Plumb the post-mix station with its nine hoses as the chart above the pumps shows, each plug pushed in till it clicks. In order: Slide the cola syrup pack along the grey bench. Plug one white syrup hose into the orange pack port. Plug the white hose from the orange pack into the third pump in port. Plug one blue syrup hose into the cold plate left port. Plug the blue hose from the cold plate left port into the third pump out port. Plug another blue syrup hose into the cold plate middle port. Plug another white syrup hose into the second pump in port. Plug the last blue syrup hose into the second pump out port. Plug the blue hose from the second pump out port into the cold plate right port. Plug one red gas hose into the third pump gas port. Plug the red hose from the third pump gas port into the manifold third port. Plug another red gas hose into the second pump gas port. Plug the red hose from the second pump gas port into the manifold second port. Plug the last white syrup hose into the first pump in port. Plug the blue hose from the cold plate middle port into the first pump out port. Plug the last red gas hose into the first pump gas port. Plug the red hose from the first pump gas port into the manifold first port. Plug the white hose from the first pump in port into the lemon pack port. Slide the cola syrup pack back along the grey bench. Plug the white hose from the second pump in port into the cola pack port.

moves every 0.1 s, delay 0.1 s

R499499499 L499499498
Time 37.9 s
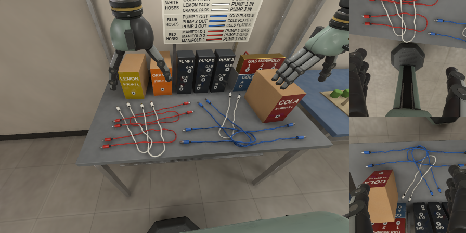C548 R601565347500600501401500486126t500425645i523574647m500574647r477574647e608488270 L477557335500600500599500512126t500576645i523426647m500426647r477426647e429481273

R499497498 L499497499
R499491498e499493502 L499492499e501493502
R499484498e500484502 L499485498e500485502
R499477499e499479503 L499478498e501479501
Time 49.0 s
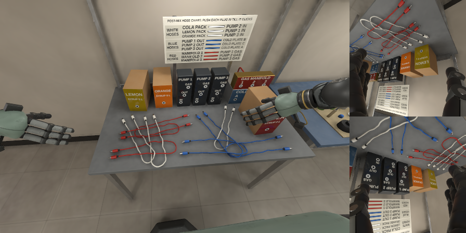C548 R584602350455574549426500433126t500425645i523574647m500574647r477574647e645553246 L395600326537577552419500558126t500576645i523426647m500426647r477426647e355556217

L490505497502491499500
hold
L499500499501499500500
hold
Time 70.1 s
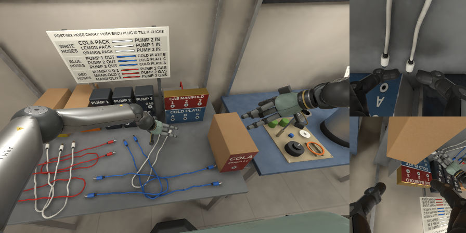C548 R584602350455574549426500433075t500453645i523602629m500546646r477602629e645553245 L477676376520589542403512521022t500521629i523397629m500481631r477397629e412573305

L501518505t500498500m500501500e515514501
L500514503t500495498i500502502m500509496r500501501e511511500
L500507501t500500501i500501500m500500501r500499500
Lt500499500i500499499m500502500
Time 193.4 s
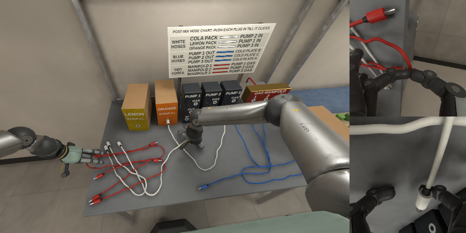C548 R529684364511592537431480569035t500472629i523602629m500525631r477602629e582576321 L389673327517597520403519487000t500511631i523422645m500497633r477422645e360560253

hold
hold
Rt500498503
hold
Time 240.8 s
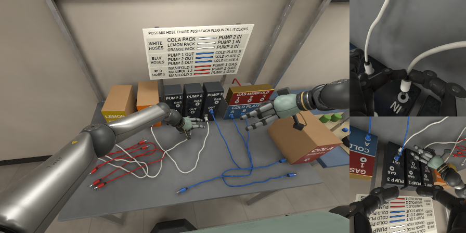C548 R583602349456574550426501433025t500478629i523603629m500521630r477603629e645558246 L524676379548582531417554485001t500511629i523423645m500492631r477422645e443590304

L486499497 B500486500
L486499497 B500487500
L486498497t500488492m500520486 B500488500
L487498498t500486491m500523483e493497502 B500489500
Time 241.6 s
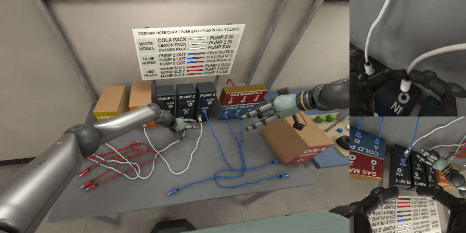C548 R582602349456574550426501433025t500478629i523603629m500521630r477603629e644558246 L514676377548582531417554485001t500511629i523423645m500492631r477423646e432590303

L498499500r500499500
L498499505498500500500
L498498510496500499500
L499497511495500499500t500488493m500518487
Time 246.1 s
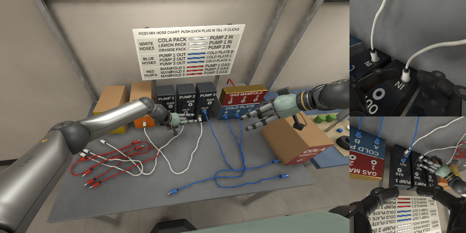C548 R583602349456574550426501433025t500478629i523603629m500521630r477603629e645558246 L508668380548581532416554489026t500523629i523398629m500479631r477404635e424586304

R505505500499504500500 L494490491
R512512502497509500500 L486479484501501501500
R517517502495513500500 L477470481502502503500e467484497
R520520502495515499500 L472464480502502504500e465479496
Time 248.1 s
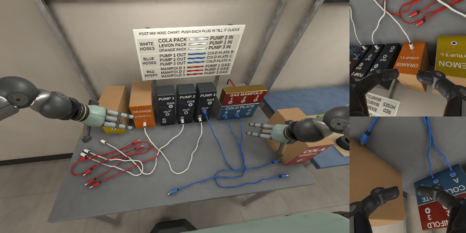C548 R615643342513587547410491542025t500478629i523603629m500521630r477603629e645557249 L432618346532584545406522526026t500523629i523398629m500479631r477404635e362557261

R510517489499518501500 L451484480507507504500
R510518488499518501500 L452484481507507504500
R510519488498518502500 L452483480507506504500
R510519489498518502500 L453482479508506503500
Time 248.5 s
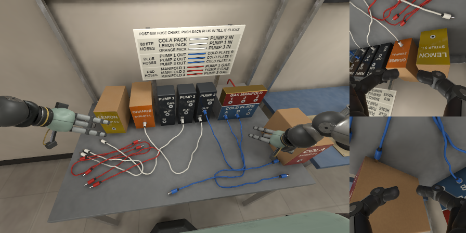C548 R619651338523589539425490565025t500478629i523603629m500521630r477603629e645556254 L411611338532581550408513537026t500523629i523398629m500479631r477404635e355554239

R510518489499518501500 L457484477508505503500
R509516489499518501500 L461485476508504504500
R509514488499518502500 L470487478508504504500
R509514489499518502500 L481490484506503502500e503500472
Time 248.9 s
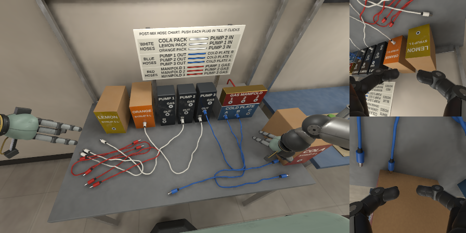C548 R624659333530590530446490583025t500478629i523603629m500521630r477603629e643556260 L393604328531576557411503545026t500523629i523398629m500479631r477404635e355551216

R510521490499517502500 L491495491e502503487
R511527492499514501500
R510527496500509501500
R507522499
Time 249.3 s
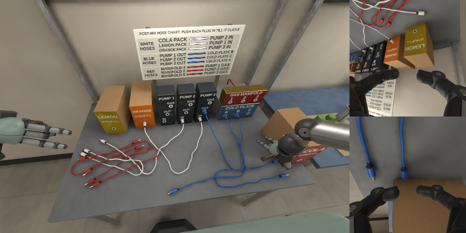C548 R628669330534591522467490594025t500478629i523603629m500521630r477603629e642557267 L390602325531574559412500547026t500523629i523398629m500479631r477404635e356551209

R503512498500501500500
R501503498 L500498497
R500499499
hold
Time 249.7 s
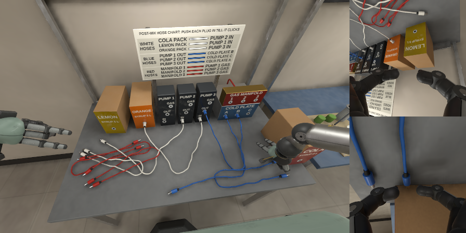C548 R630673329534592521469490594025t500478629i523603629m500521630r477603629e640558269 L390602325531574559412500547026t500523629i523398629m500479631r477404635e356551208

hold
hold
R501500500 L501500500
R501500500
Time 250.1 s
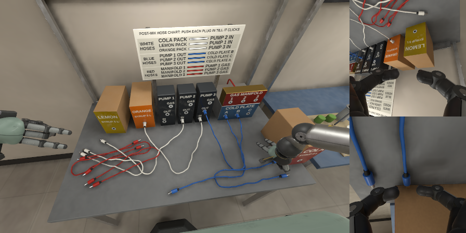C548 R630673329534592521468490594025t500478629i523603629m500521630r477603629e641558269 L390602325531574559412500547026t500523629i523398629m500479631r477404635e356551208

hold
R500499500
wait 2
R501508500t500503500m500497500
R502517501t500505500m500495500
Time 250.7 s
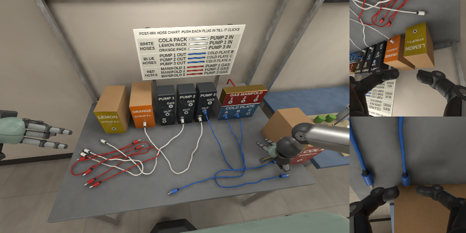C548 R630673330534592521468490594025t500478629i523603629m500521630r477603629e640558270 L390602325531574559412500547026t500523629i523398629m500479631r477404635e356551209

R503521500500501500500t500502500m500498500e496508510
R503520501t500505498i500498502m500492496r500497502e496510508
R503518500t500499500i500499500m500499500r500499500e496508508
R502513500t500499500m500499500
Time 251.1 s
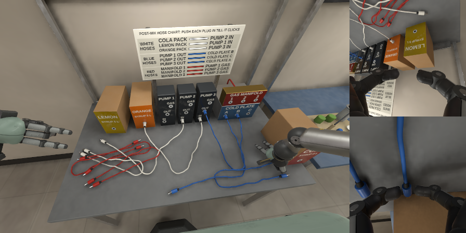C548 R631682331535592520469490595018t500481628i523603629m500516630r477602629e639562273 L390602325531574559412500547026t500523629i523398629m500479631r477404635e356551209

R501506500t500507497i500497502m500489495r500498502
Rt500500501i500502499m500501501r500501499
Rt500502500i500501500m500497499r500501500
Rt500498503i500502499m500506504
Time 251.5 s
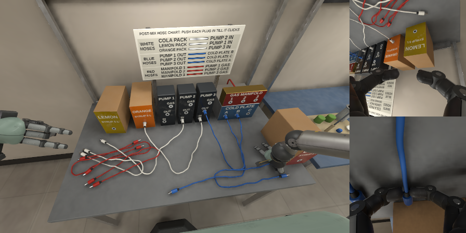C548 R632685331535592521469490595007t500485627i523601630m500509627r477601630e638563276 L390602325531574559411500547026t500523629i523398629m500479631r477404635e356551209

Rt500499503m500501502
R502501499t500503502m500497502
R503501499t500504502
R504501500m500495500
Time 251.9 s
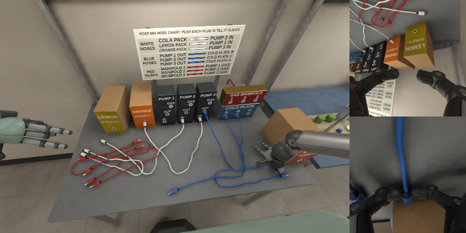C548 R632685331535592521469490595010t500485627i523602630m500513631r477603629e638563276 L390602325531574559411500547026t500523629i523398629m500479631r477404635e356551209

R504501501t500498501m500499499
Rt500506497i500499501m500487492r500498501
Rt500513492i500496503m500476482r500496504
Rt500519487i500493506m500470473r500494505
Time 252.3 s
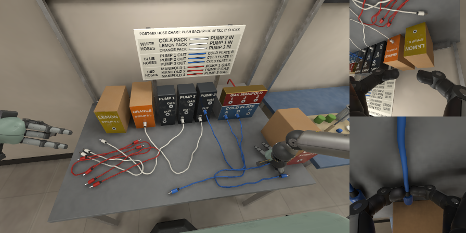C548 R632685331534592521469490595005t500487627i523602630m500510630r477602630e638563275 L390602325532574559411500547026t500523629i523398629m500479631r477404635e356551209

Ri500493505m500471475r500494505 L501499499
Ri500494505m500471475r500494505
Rt500518488i500494505r500494505
Ri500494505r500493505
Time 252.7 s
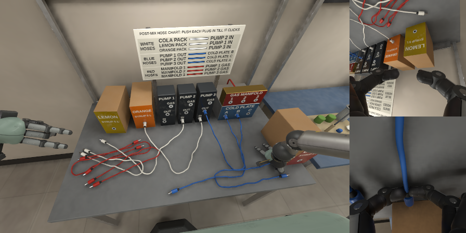C548 R632685331534592521469490595002t500489627i523599633m500508629r477595635e638563275 L390602325531574559412500547026t500523629i523398629m500479631r477404635e356551209

Ri500493505r500495503
R503499499t500519487i500491506m500470475r500497502
R503489499i500492506r500497502
R501477499i500494505r500496503
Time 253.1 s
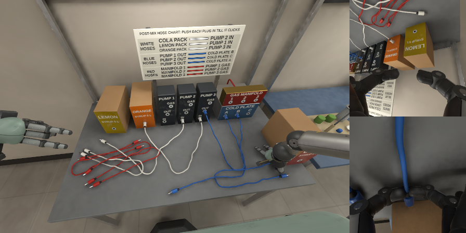C548 R632685332534592522469489594002t500489627i523597634m500508630r477589640e638563275 L390602325531574559412500547026t500523629i523398629m500479631r477404635e356551209

R496464501499498500500i500493504r500497502
R487456503499495500500i500496503m500469474r500499500
R473459507499492500500i500498501r500502499
R460468511499489500500
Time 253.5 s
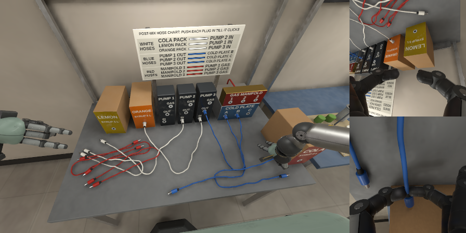C548 R629672332533592522466490593002t500489627i523587642m500508630r477585643e641559269 L390602325531574559412500547026t500523629i523398629m500479631r477404635e356551209

R452480514498486500500
R448488516498484500500e485497534
R448492515498483501500t500518488m500471476
R448489516498483501500t500515491i500503498m500475481r500500499
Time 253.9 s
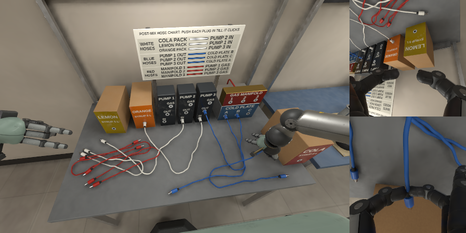C548 R610662338528592526448492585001t500489627i523584643m500508630r477587641e638558277 L390602325531574559411500547026t500523629i523398629m500479631r477404635e356551209

R449488516497483501500t500512493i500501499m500479486r500498501
R449487517497482500500t500509495i500502499m500483490r500499500
R450490516498482500500i500504498r500503498e476495534
R448491518498482501500e473494534
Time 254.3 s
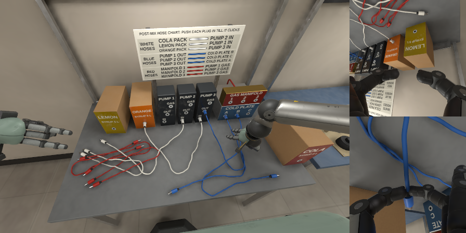C548 R587658345520594529427494569002t500489628i523582644m500508631r477582644e629557291 L390603325531574559411500547026t500523629i523398629m500479631r477404635e356551209

R448493518498483501500
R447495517497483500500i500503498r500506496
R448496518498482500500
R449497519498482500500
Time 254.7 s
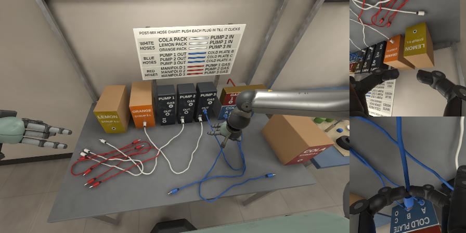C548 R565654353512595530412496548002t500489628i523585642m500508631r477583644e617555305 L390602325531574559411500547026t500523629i523398629m500479631r477404635e356551208

R449496520498483500500e462496527
R450496521498483500500
R451499520498483500500t500511494i500503498m500481487
R452504519498483499500t500510494m500483488
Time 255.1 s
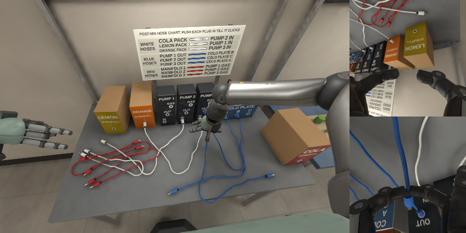C548 R542654363505596529403498523002t500489628i523586642m500508631r477583643e600555317 L390603325531574559411500547026t500523629i523398629m500479631r477404635e357551208

R456509523498485499500
R463514526498487499500
R478513526499492499500t500512493m500480486
R491510521500496500500t500514491m500477482e476504506
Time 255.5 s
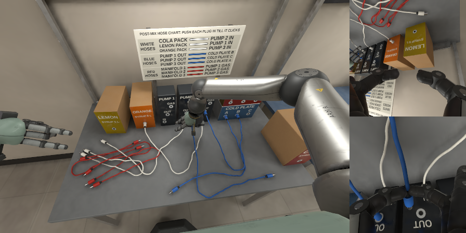C548 R523658373500597526400500500002t500489628i523586642m500508631r477583643e582558324 L390603325531574559411500547026t500523629i523398629m500479631r477404635e357551208

R499504512t500516490m500474480e488501503
Rt500513492i500502499m500478484r500504497
Rt500509495m500483489
hold
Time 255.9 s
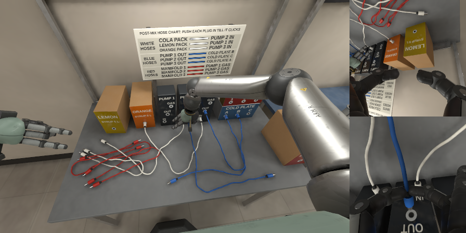C548 R520660379500597525400501496002t500489628i523586642m500508631r477583643e577558325 L390602325531574559411500547026t500523629i523398629m500479631r477404635e357551208

Rr500505497
hold
hold
R502499499
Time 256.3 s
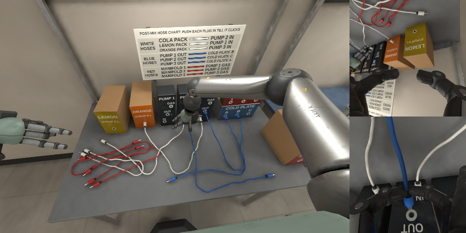C548 R520660379500597526400501496002t500489628i523588641m500509631r477584643e577558325 L390602325532574559411500547026t500523629i523398629m500479631r477404635e357551208

hold
R502499499
hold
hold
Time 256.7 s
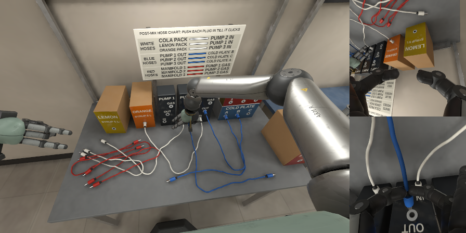C548 R520660379500597526400501496002t500489628i523588641m500509631r477586642e577558325 L390602325532574559412500547026t500523629i523398629m500479631r477404635e357551208

R501499503500498500500
R501498507500496500500
R502497509500495500500
R501497508500496500500
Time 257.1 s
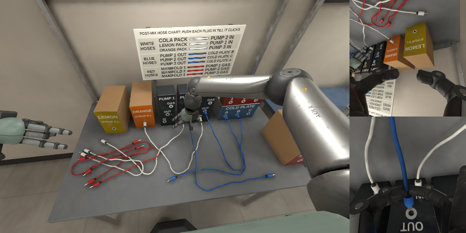C548 R520660381499597526400501493002t500489628i523588641m500509631r477586642e577558325 L390602325532574559411500547026t500523629i523398629m500479631r477404635e357551208

R501498508500497500500
R500499507
R500499506500499500500
R500499506
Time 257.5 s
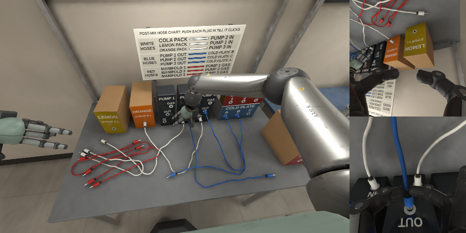C548 R520660385498597525401501489002t500489628i523588641m500509631r477586642e575558326 L390602325531574559412500547026t500523629i523398629m500479631r477404635e357551208

R501500506500499500500
R501500506
R500498507t500511494i500501499m500481487r500502498
R500497508t500513492m500478484
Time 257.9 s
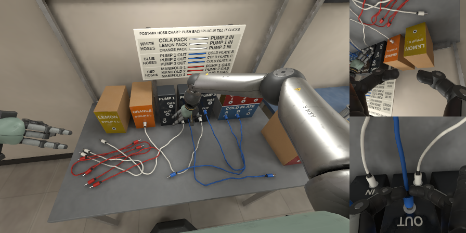C548 R520660387498597525401501487002t500489628i523588641m500509631r477586642e573558326 L390602325531574559411500547026t500523629i523398629m500479631r477404635e357551208

R500498510t500515490m500475481
R500498511t500517488i500498501m500473477
R499497513t500518487i500496502m500470475
R499496514t500520485m500468471
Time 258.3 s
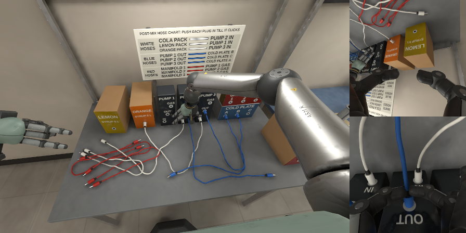C548 R520660390498597524401501487002t500489628i523587641m500509631r477583643e571559327 L390602325531574559412500547026t500523629i523398629m500479631r477404635e357551209

R500497512i500496502m500468472
Ri500496502
R501497506i500496502
R501498502
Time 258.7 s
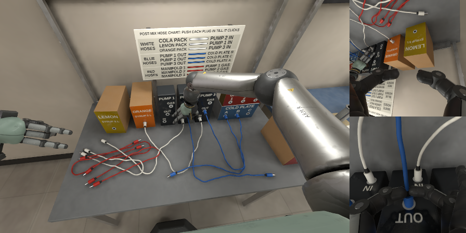C548 R520660391498597525401501487002t500489628i523582643m500508631r477583643e569559328 L390602326532574559412500547026t500523629i523398629m500479631r477404635e357551210

R501498499
R501499498i500498501
hold
R501498501
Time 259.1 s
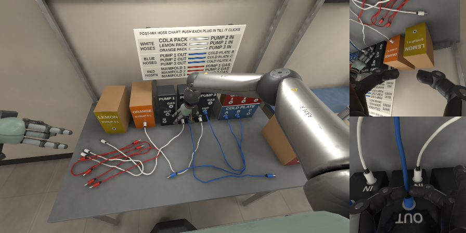C548 R520660389498597525401501487001t500490628i523580644m500508631r477583643e571559326 L390603325532574559412501547026t500523629i523398629m500479631r477404635e357551208

hold
Rt500518487i500499500m500471475
Rt500520485m500469472
Ri500499500
Rt500519486m500469473r500505497
R501499501t500513490i500506497m500477481
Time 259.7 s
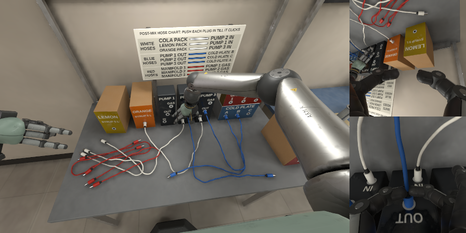C548 R520660390498597525401501487001t500490628i523578645m500508631r477583643e571559326 L390602325532574559412500547026t500523629i523398629m500479631r477404635e357551208

R501500501500500500500t500499498i500514492m500495494r500510493
Rt500490501i500519489m500510499r500514490
Rt500488502i500518488m500513500
Rt500487503i500512491m500513501
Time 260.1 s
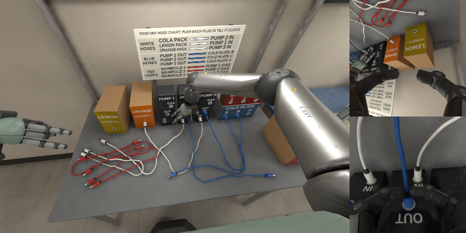C548 R520660390498597525401501487006t500487627i523590639m500510630r477590639e571559327 L390602325532574559411500547026t500523629i523398629m500479631r477404635e357551208

R501498498t500493501i500506495m500507501
R502492493t500498500m500502500r500504496
R503486488i500504496m500499500r500504496
R503482484i500502498
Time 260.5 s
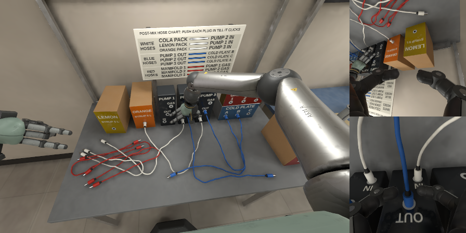C548 R520659389498597525401501487027t500477629i523601631m500522631r477599632e572558326 L390602325532574559412500547026t500523629i523398629m500479631r477404635e357551208

R503481484
R503483486i500503497e508487499
R502488489i500503497
R502493494
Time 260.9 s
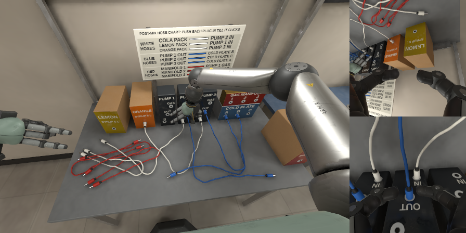C548 R520652383498597525401501487026t500477629i523601631m500521630r477598633e578553325 L390602325532574559412500547026t500523629i523398629m500479631r477404635e357551208

hold
hold
hold
R504490492500499500500
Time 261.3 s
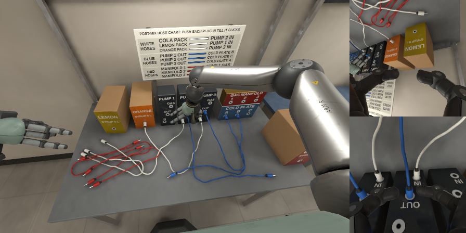C548 R521650382498597525401501487026t500477629i523601631m500521630r477598633e579552325 L390603325532574559411500547026t500523629i523398629m500479631r477404635e357551208

R508480484501498500500
R520473481504495501500
R532472481506492502500
R539473483507490503500
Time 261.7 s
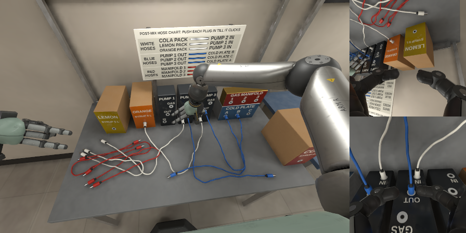C548 R525643376497596528401501483026t500477629i523601631m500521631r477598633e588548322 L390603325532574559412501547026t500523629i523398629m500479631r477404635e357551208

R543474484508489503500
R543474483508488503500
R541473483507488503500e553494457
R541472482507489504500e550496451
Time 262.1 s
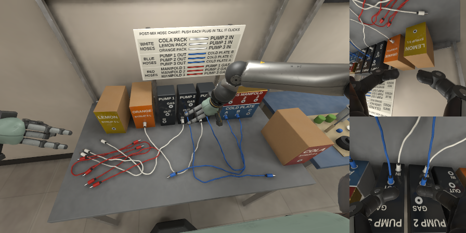C548 R541632370487592538405500468026t500477629i523601631m500520630r477598633e612544309 L390602325532574559412500547026t500523629i523398629m500479631r477404635e356551208

R540473483507489504500
R542474484507489505500
R542474484506489505500
R542475483506489505500
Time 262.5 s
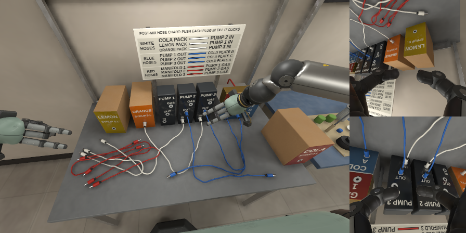C548 R559619363475586544412499452026t500477629i523601631m500520630r477598633e633545285 L390602325532574559412500547026t500523629i523398629m500479631r477404635e356551208

R540474483507489505500
R538474481507489505500
R533476480506490505500
R524482482505493504500
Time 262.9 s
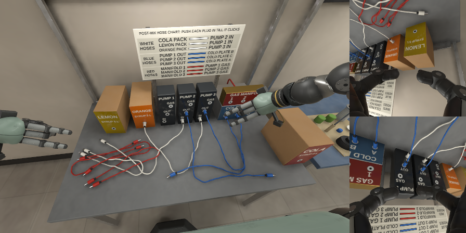C548 R576608356462579548421499438026t500477629i523601631m500520630r477598633e644552259 L390602325532574559412500547026t500523629i523398629m500479631r477404635e356551209

R516487487504496502500
R507493493502498501500
R502497497
R500499499
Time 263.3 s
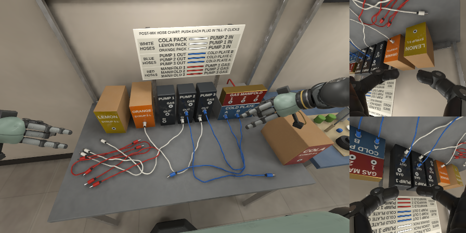C548 R583602351455574550426500433026t500477629i523601631m500520630r477598633e645556247 L390602326531574559412500547026t500523629i523398629m500479631r477404635e356551209

hold
hold
hold
hold
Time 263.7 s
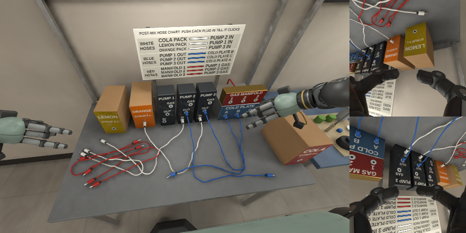C548 R583602350455574549426500433026t500477629i523601631m500520630r477598633e645556247 L390602325531574559411500547026t500523629i523398629m500479631r477404635e356551209

R499499499
hold
hold
hold
B500497499
